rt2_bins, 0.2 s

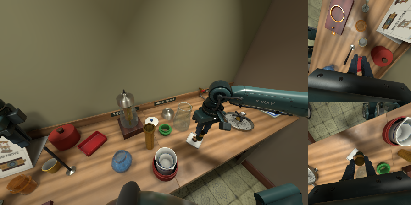R 366 -286 953, 1 0 -100, -8 100 0, 28. L 400 374 1022, -1 -1 -100, 90 44 -1, 12. Base. Camera 115 -17 1333, 79 -16 -59, -19 -98 0

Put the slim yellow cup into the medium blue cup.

0 128 128 128 128 128 128 200 129 136 91 127 129 120 226 128 128 128
